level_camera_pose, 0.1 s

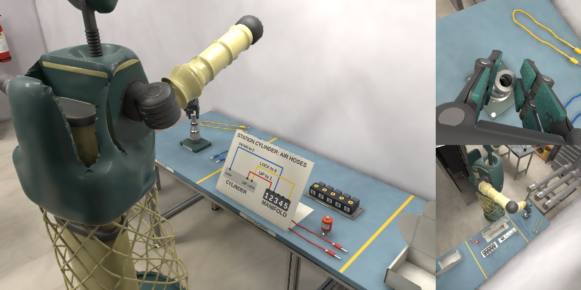R -160 900 1890, 5 78 62, 100 -1 -7, 29. Base. Camera 1099, -2 50 86, 100 3 0
R460725722505578562600499493029 B500500500

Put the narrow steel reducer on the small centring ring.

R460726722505578562600499493018
